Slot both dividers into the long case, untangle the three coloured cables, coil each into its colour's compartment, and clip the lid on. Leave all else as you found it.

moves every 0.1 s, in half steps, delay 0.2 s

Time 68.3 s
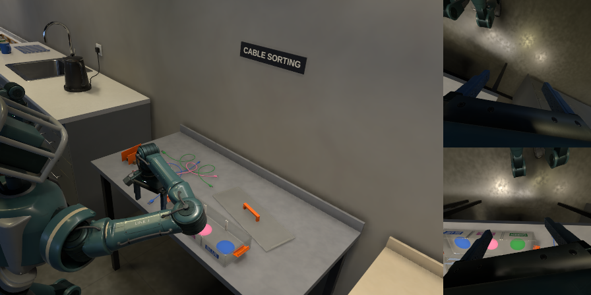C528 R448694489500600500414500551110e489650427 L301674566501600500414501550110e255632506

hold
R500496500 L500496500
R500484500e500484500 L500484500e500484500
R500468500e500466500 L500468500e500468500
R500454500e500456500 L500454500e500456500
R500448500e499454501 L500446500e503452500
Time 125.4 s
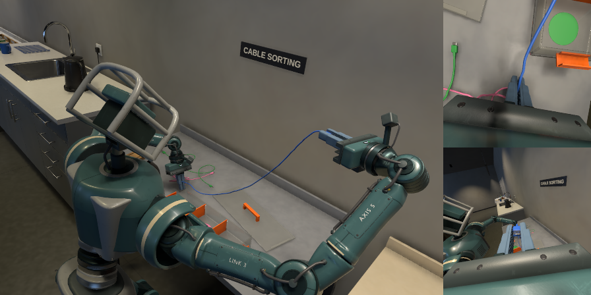C528 R569583431451507587587500549014e548632361 L471722557521593470421498439003e388655558

R502500584 L499410493447508477500
R498504588499498498500 L501398492444504479500
R495508590495496497500e514480545 L502388490442498486500e508494504
R489510590493496495500 L505376491441492495500
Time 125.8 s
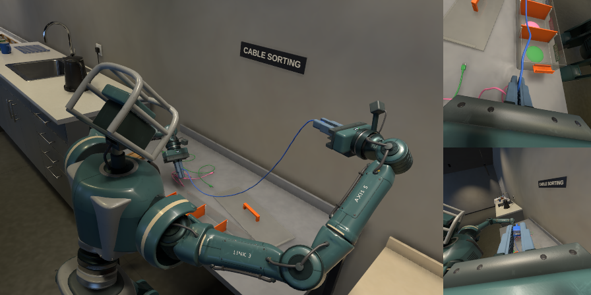C528 R570583448451507587587500549014e552630368 L470705555533571438417491445003e385655557

R484510587493494495500 L505368491442488502500
R484516587491492495500 L505364491443486506500
R481516586491492495500 L506364492441484508500
R481514581492494494500 L508372494444486508500
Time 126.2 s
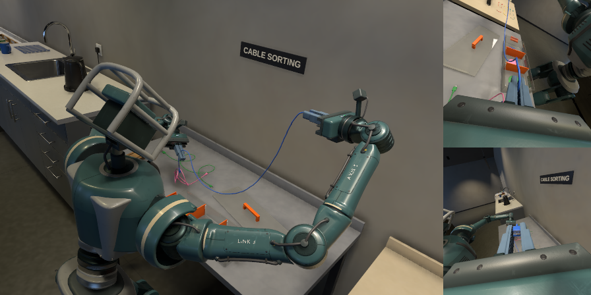C528 R567585467447513584585500553014e555626378 L471678553541538417420471447003e386654558

R483512574493494495500 L505382493450486508500e486482499
R489510556495494497500 L505410496463490505500
R493506535496496498500 L502442499476492502500
R497502515 L502472499487496500500
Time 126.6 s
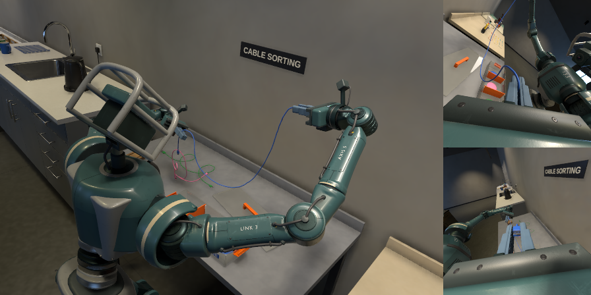C528 R564588484443520580582500558014e557622392 L473652552548508413428448455003e385651558

R498500504
hold
hold
hold
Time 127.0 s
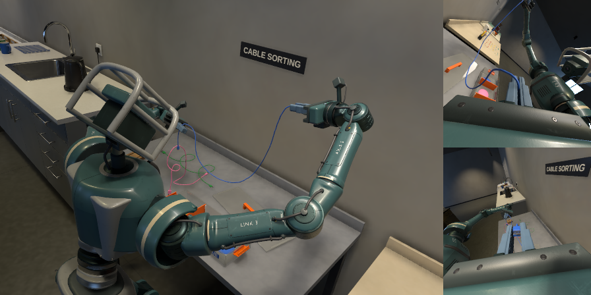C528 R563589487443522579581500559014e557621396 L473647552551501414429444458003e383650557

hold
hold
hold
hold
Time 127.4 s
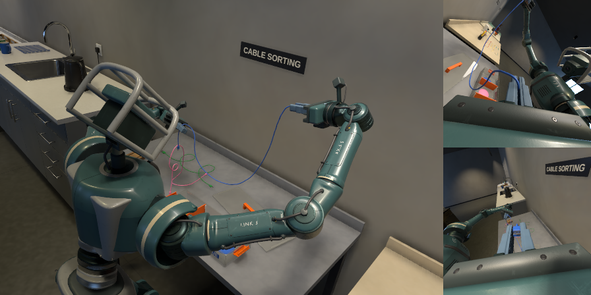C528 R563589487443522579581500559014e557621396 L473647552551501414429444457003e383650557

hold
hold
hold
hold
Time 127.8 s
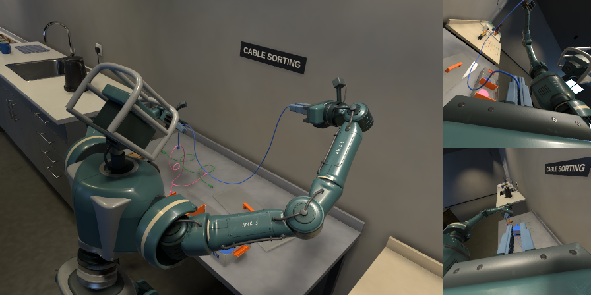C528 R563589487443522579581500559014e557621396 L473647552551502414429444457003e383650557

hold
hold
hold
hold
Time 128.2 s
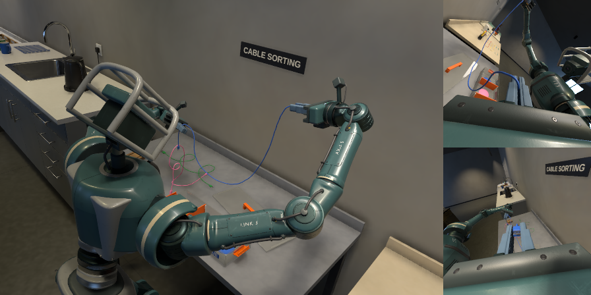C528 R563589487443522579581500559014e557621396 L473647552550502414429444457003e383650557

hold
hold
hold
hold
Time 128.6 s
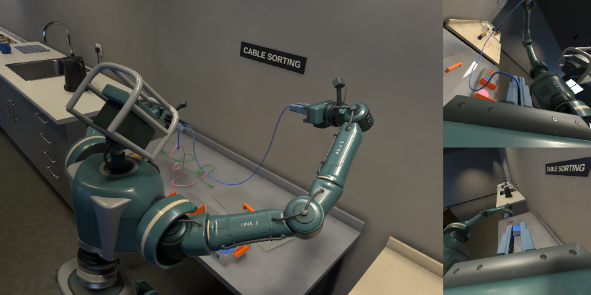C528 R563589487443522579581500559014e557621396 L473647552550502414429444457003e383650557

hold
hold
hold
hold
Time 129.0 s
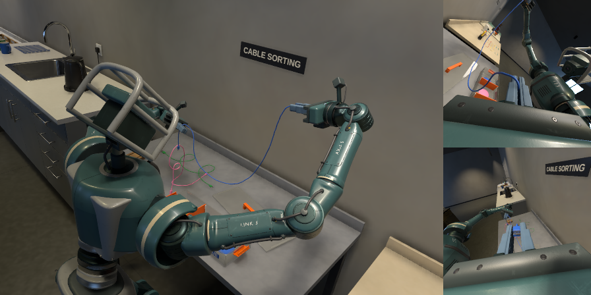C528 R563589487443522579581500559014e557621396 L473647552550502414429444457003e383650557

hold
hold
hold
L501502504483494489500
L499504508465486474500
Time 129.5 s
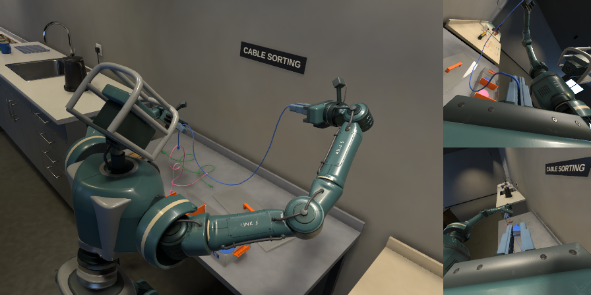C528 R563589487443522579581500559014e557621396 L473647552551502414429444457003e383650557

L497508515445480460500
L495508519435476450500
L495508522437476453500
L495508519448480463500
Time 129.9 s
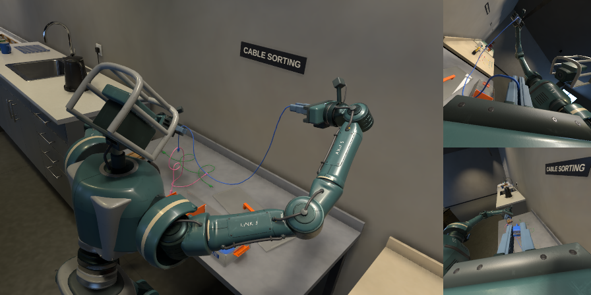C528 R563589487443522579581500559014e557621396 L473648554555474421423448463003e380656556

L496504511468488477500
L498502504
hold
hold
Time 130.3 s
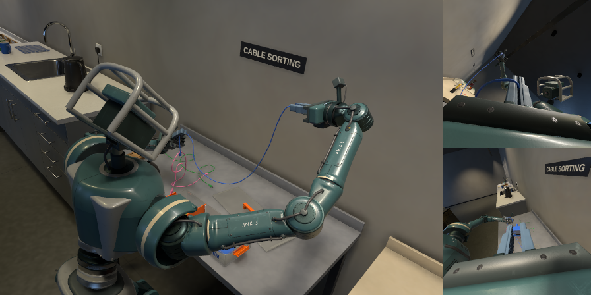C528 R563589487443522579581500559014e557621396 L472649558552433447415458469003e379667553

hold
hold
hold
hold
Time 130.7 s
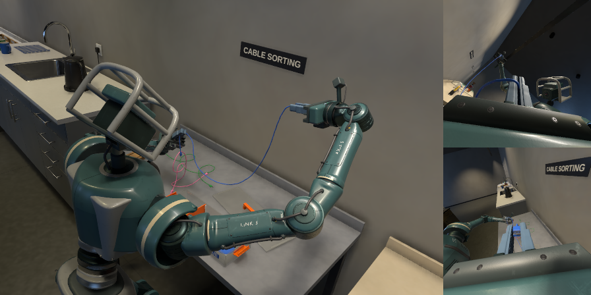C528 R563589487443522579581500559014e557621396 L472649558552433447415458469003e379667553

hold
hold
hold
hold
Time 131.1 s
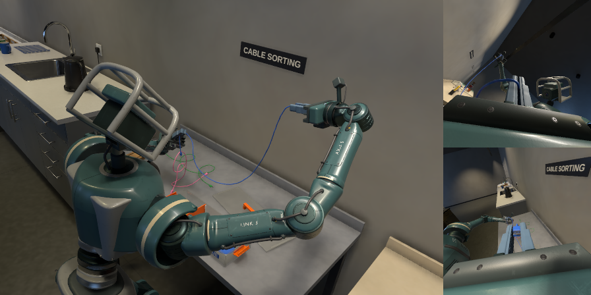C528 R563589487443522579581500559014e557621396 L472649558552433447415458469003e379667553

L493384495e475450505
L488282489e460420505
L486296486e469430503
L491388492e487470500
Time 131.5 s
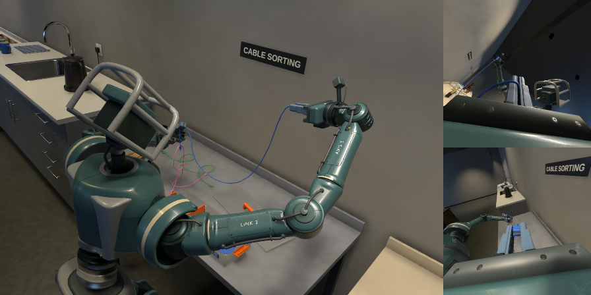C528 R563589487443522579581500559014e557621396 L471634558551433447414458470003e377664553

L497452503e494488499
hold
hold
hold
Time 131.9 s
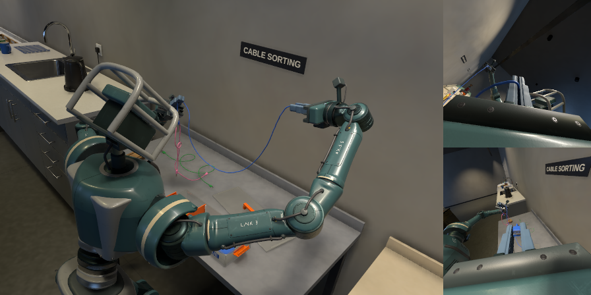C528 R563589487443522579581500559014e557621396 L470612556552433447415458469003e373654553

hold
hold
hold
hold
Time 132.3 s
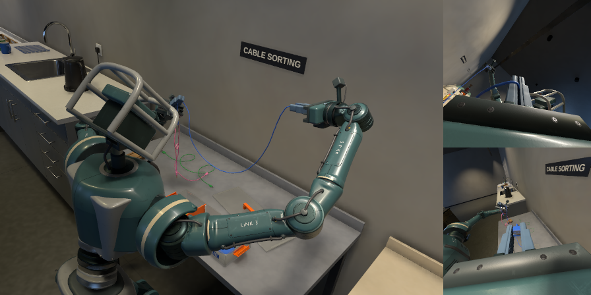C528 R563589487443522579581500559014e557621396 L470612556552433447415458469003e373654553

hold
hold
hold
hold
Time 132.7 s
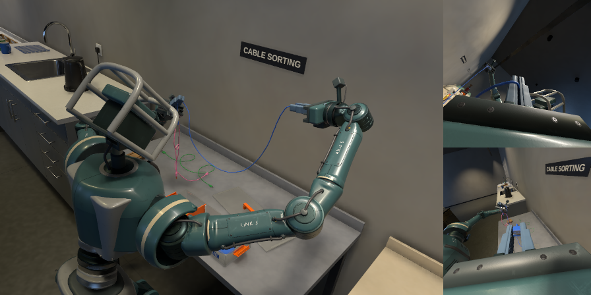C528 R563589487443522579581500559014e557621396 L470612556552433447415458469003e373654553

hold
hold
hold
hold
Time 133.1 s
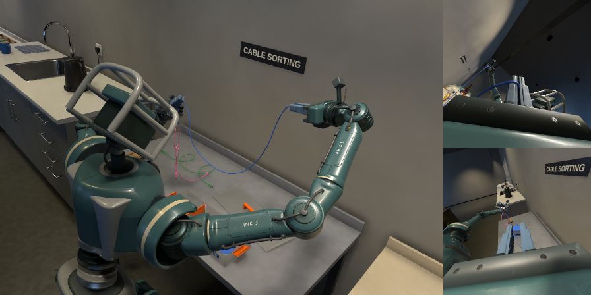C528 R563589487443522579581500559014e557621396 L470612556552433447415458469003e373654553

hold
hold
hold
hold
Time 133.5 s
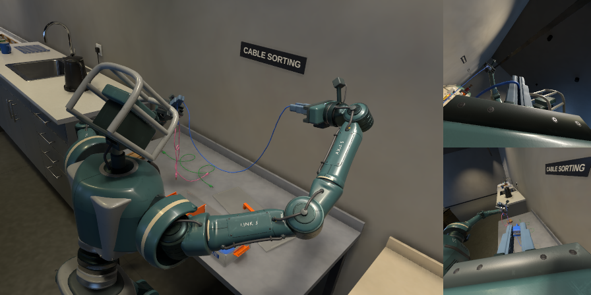C528 R563589487443522579581500559014e557621396 L470612556552433447415458469003e373654553

hold
hold
hold
hold
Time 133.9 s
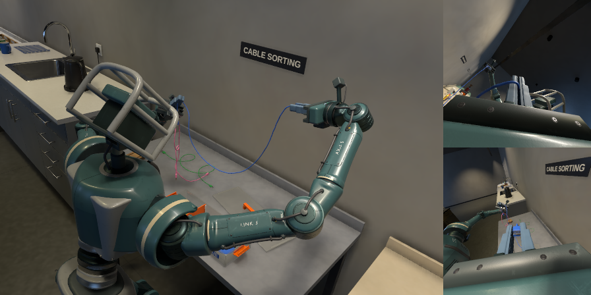C528 R563589487443522579581500559014e557621396 L470612556552433447415458469003e373654553

hold
hold
hold
hold
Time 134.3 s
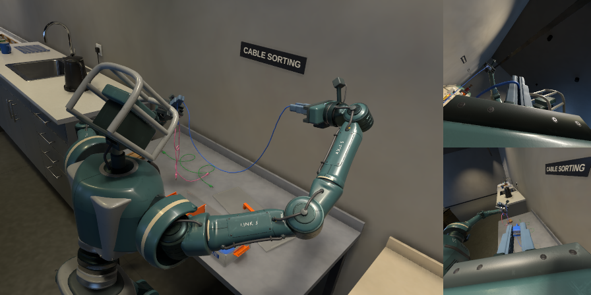C528 R563589487443522579581500559014e557621396 L470612556552433447415458469003e373654553

hold
hold
hold
hold
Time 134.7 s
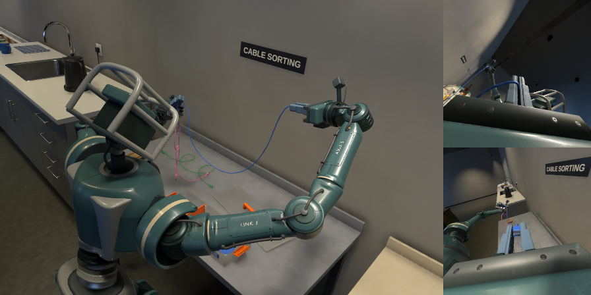C528 R563589487443522579581500559014e557621396 L470612556552433447415458469003e373654553

L498522501505498503500
L498550504511498507500
L495580507516496513500
L494600508520496517500
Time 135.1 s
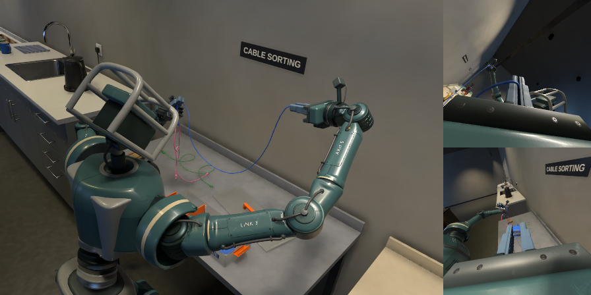C528 R563589487443522579581500559014e557621396 L470615556554435446416457468003e372654553

L494612508524494519500
L493618511524494519500
L490618513524494519500
L487614516522494520500
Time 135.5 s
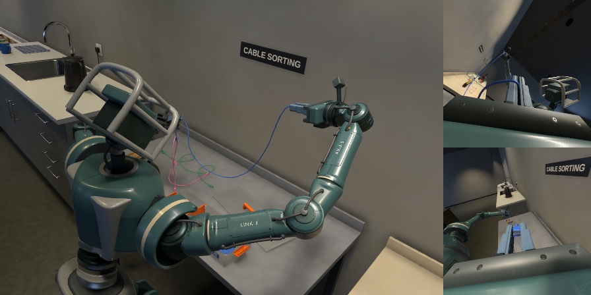C528 R563589487443522579581500559014e557621396 L468636558563451440422453458003e370656552

L484604518521492519500e496502498
L483592520518492516500e496498498
L481582524517492514500
L478582526516492516500
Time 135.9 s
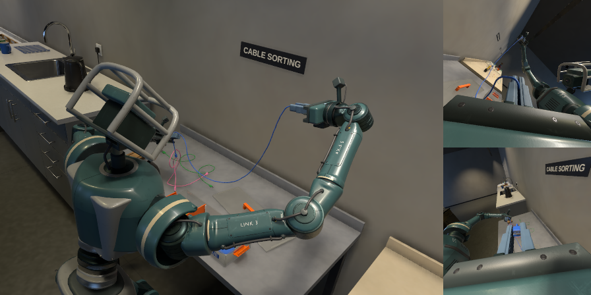C528 R563589487443522579581500559014e557621396 L465660561571470437432450447003e369658551

L476580531516490516500
L473578530514490514500
L473580530516490513500
L478576529514490514500
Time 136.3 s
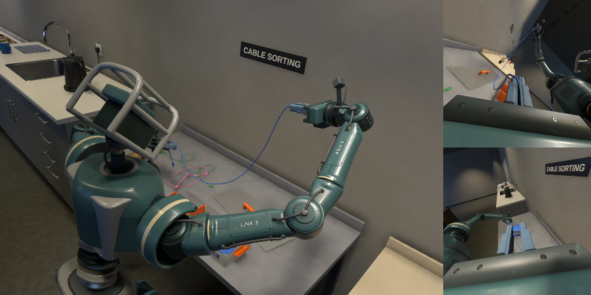C528 R563589487443522579581500559014e557621396 L460677567578485439441450437003e368658550

L482562525513492513500
L486544517509494508500
L492522509504496505500
hold
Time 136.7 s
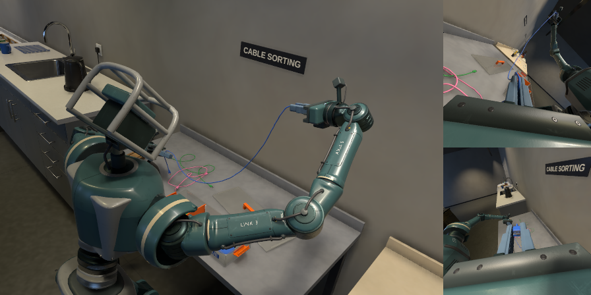C528 R563589487443522579581500559014e557621396 L455691573582498443449452428003e368660550

hold
hold
hold
hold
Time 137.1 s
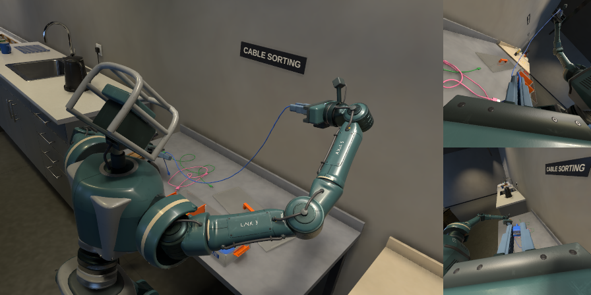C528 R563589487443522579581500559014e557621396 L455693574583500444451452427003e368661550

hold
hold
hold
hold
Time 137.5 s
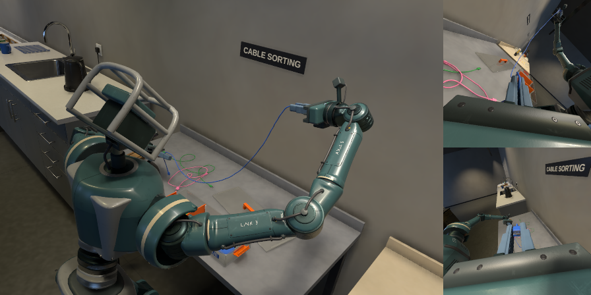C528 R563589487443522579581500559014e557621396 L455693574583500444451452427003e368661550

hold
hold
hold
hold
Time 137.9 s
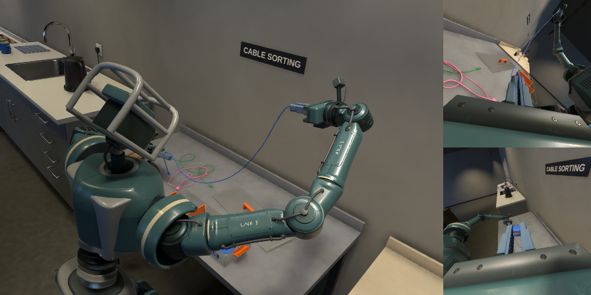C528 R563589487443522579581500559014e557621396 L455693574583500444451452427003e368661550

hold
hold
hold
R496498508 L508480488496504501500
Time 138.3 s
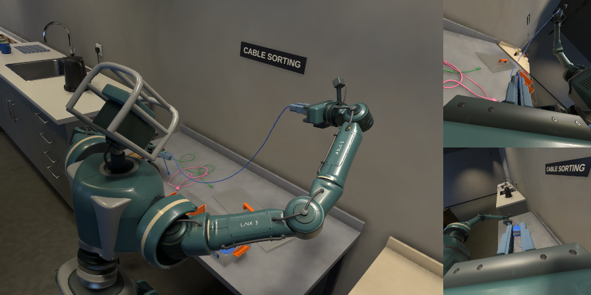C528 R563589487443522579581500559014e557621396 L455693574583500444451452427003e368661550

R492498515 L519454476491508505500
R486498527499498498500 L532422463484512508500
R481496534 L540398451476514512500
R479496541497498497500 L545386444472516513500
